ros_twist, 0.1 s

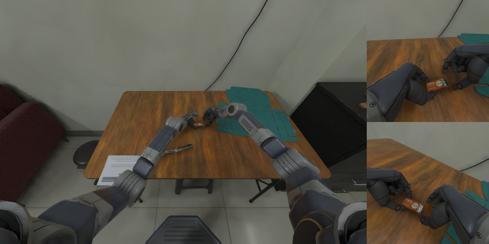R 663 -136 25, -8 38 -92, 98 22 0, 24, tips 14 19 125, 15 74 125, 6 43 73, -10 40 64, -21 39 59. L 648 -70 14, 11 -58 -81, -98 -19 0, 13, tips 16 -27 124, 15 -65 125, 7 -45 62, -11 -43 56, -22 -42 51. Base. Head 0 48. Camera 113 -1 640, 67 0 -75, 0 -100 0

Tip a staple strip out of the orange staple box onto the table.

right_twist: {linear: {x: 0.007, y: -0.056, z: 0.105}, angular: {x: -0.29, y: -0.04, z: 0.06}}
right_gripper: {position: 0.024}
right_thumb: {thumb_x: 0.008, thumb_y: 0.016, thumb_z: 0.001}
right_index: {index_x: 0.000, index_y: 0.000, index_z: 0.000}
right_middle: {middle_x: 0.000, middle_y: 0.000, middle_z: 0.000}
right_ring: {ring_x: 0.000, ring_y: 0.000, ring_z: 0.000}
right_little: {little_x: 0.000, little_y: 0.000, little_z: 0.000}
left_twist: {linear: {x: 0.000, y: 0.000, z: 0.000}, angular: {x: 0.00, y: 0.00, z: 0.00}}
left_gripper: {position: 0.000}
left_thumb: {thumb_x: 0.000, thumb_y: 0.000, thumb_z: 0.000}
left_index: {index_x: 0.000, index_y: 0.000, index_z: 0.000}
left_middle: {middle_x: 0.000, middle_y: 0.000, middle_z: 0.000}
left_ring: {ring_x: 0.000, ring_y: 0.000, ring_z: 0.000}
left_little: {little_x: 0.000, little_y: 0.000, little_z: 0.000}
cmd_vel: {linear: {x: 0.000, y: 0.000}, angular: {z: 0.00}}
head: {pan: 0.00, tilt: 0.00}
